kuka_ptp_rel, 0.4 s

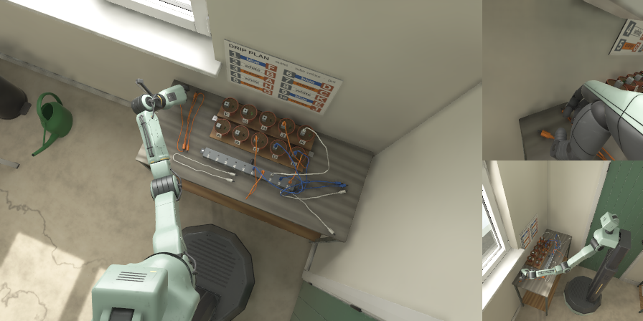R joints -39 42 59 -36 -80 94, 736 388 79, 27 25 -93, 67 -74 0, 13, tips 22 34 128, 23 79 130, 8 52 90, -13 49 80. Torso joints 573. Base. Camera 231 -148 1519, 22 10 -97, 38 -92 0

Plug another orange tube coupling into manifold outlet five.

PTP_REL {A1 -0.01, A2 -0.10, A3 0.13, A4 0.00, A5 -0.02, A6 -0.01}
SET_torso({t1 -34.7})
